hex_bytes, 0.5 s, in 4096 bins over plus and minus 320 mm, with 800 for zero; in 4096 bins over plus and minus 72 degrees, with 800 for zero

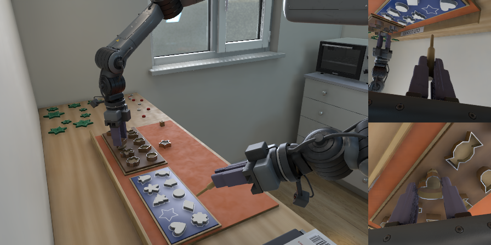R -243 444 908, 1 100 0, 20 0 98, 38. L 67 332 490, -80 47 39, -44 -1 -90, 11. Base. Camera 499, -1 39 92, 100 3 0

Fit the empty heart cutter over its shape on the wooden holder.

8047FD821800800800B3A800800800800800800FFF800800800
